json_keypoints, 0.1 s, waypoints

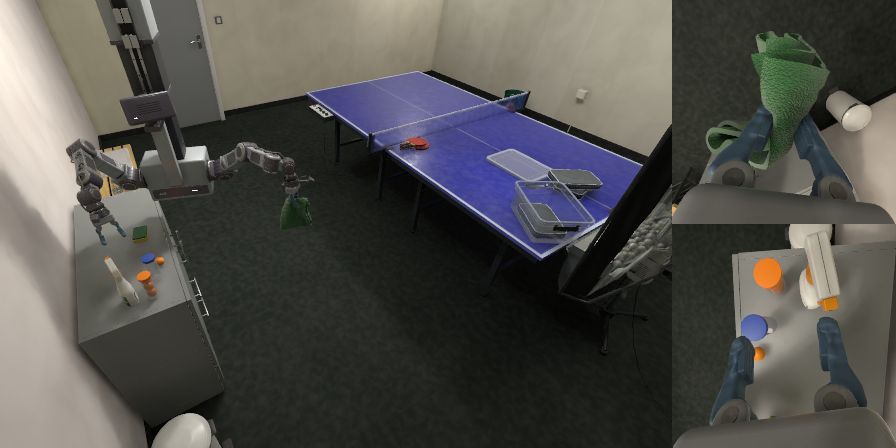R 484 -192 277, 43 25 -87, 51 -86 0, 57. L 398 547 277, 17 11 -98, 90 -43 10, 8. Base. Camera 1667 432 1227, -74 18 -65, 22 98 1
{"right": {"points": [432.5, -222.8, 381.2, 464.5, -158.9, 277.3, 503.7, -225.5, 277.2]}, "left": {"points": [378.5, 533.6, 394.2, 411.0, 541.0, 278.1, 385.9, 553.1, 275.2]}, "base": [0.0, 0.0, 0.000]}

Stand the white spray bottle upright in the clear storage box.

{"right": {"points": [431.1, -223.7, 380.3, 463.0, -159.9, 276.4, 502.2, -226.4, 276.2]}, "left": {"points": [376.2, 532.5, 393.4, 407.9, 540.6, 277.3, 386.0, 551.1, 274.6]}, "base": [27.3, 16.4, 0.013]}
